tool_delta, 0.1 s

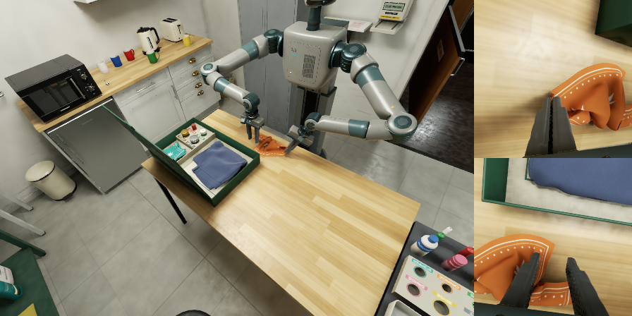R 0 903 963, 0 100 0, -75 0 66, 42. L 188 935 879, -39 91 17, -83 -43 36, 2. Base. Camera 978, -8 74 67, 99 11 0

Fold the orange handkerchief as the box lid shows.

R500501500500500500500 L499501500500500500498 B500500500
